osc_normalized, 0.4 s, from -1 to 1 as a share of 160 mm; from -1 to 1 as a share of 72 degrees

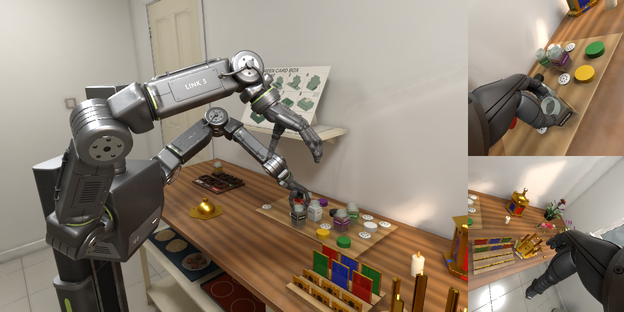R 568 -107 1299, 0 0 -100, 100 0 0, 81, tips 13 -10 103, 18 89 104, 3 90 105, -11 90 102, -24 88 86. L 573 363 949, -1 0 -100, -90 -43 1, 31, tips 13 -16 104, 20 -59 105, 5 -59 105, -8 -34 54, -18 -33 49. Base. Camera 597 -741 1491, -23 93 -29, 97 22 -5

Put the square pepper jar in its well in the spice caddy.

[-0.002, -0.002, 0.001, 0.000, 0.000, 0.000, -1.00, 0.000, 0.000, 0.000, 0.000, 0.000, 0.000, 0.000, 0.000, 0.000, 0.000, 0.000, 0.000, 0.000, 0.000, 0.000, -0.190, 0.156, 0.137, -0.001, 0.001, 0.007, 0.62, 0.003, -0.024, -0.003, 0.003, 0.020, 0.003, 0.000, 0.016, 0.002, 0.000, -0.001, -0.009, 0.003, 0.000, -0.015, 0.000, 0.000, 0.000]
